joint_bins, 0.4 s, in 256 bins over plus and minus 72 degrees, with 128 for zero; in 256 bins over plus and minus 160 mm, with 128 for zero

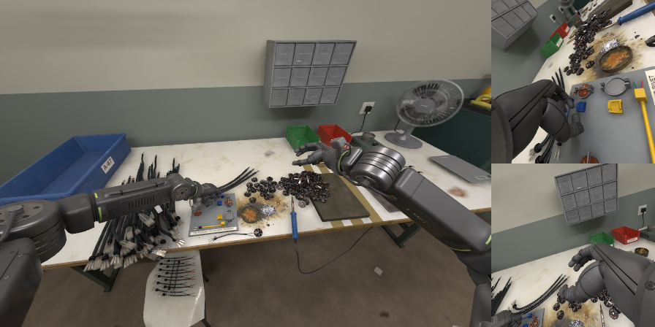R joints 27 65 -13 133 -132 59 -80, 516 -223 297, 44 70 -56, 86 -50 5, 39, tips 13 14 104, 20 65 105, 5 66 105, -8 34 56, -17 33 50. L joints 81 33 -105 83 82 -28 3, 590 59 42, 6 -6 -100, -62 78 -8, 5, tips 15 -27 90, 15 -52 91, 6 -36 62, -8 -34 55, -17 -33 50. Torso joints 655. Base. Head -8 38. Camera 139 -13 588, 78 -11 -62, -14 -99 0

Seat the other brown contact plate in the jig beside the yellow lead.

128 128 128 128 128 128 128 125 128 128 128 128 128 128 128 128 128 128 128 128 128 128 128 123 137 135 143 83 111 185 15 128 128 128 128 128 128 128 128 128 128 128 128 128 128 128 128 128 128 128 128 128
